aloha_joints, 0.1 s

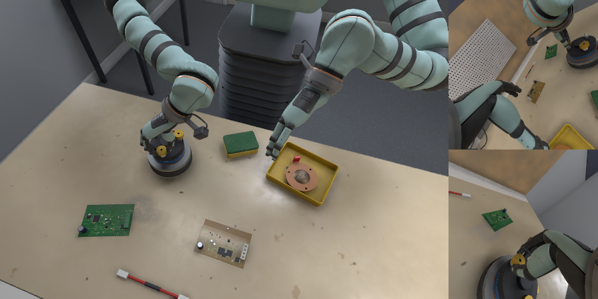R joints 76 30 -72 77 90 -129 168, 576 -140 862, 0 0 -100, 47 -88 0, 17, tips 13 24 104, 18 54 105, 4 55 105. L joints 51 44 -33 115 75 -102 69, 515 132 953, 1 0 -100, -93 35 -1, 81, tips 13 16 100, 18 -95 101, 3 -95 102. Torso joints 243. Base. Camera 851 103 1353, -54 -17 -82, -32 95 2
[0.887, 0.771, -0.583, 2.004, 1.314, -1.788, 1.212, 1.00, 0.013, 0.016, 0.100, 0.018, -0.095, 0.101, 0.003, -0.095, 0.102, 1.332, 0.528, -1.258, 1.339, 1.577, -2.249, 2.935, 0.22, 0.013, 0.024, 0.104, 0.018, 0.054, 0.105, 0.004, 0.055, 0.105, 0.243, 0.000, 0.000, 0.000]

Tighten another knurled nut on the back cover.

[0.888, 0.771, -0.584, 2.005, 1.314, -1.789, 1.212, 1.00, 0.013, 0.016, 0.100, 0.018, -0.096, 0.100, 0.003, -0.095, 0.102, 1.321, 0.549, -1.250, 1.374, 1.541, -2.215, 2.864, 0.05, 0.013, 0.023, 0.104, 0.018, 0.055, 0.105, 0.004, 0.056, 0.105, 0.243, 0.000, 0.000, 0.000]
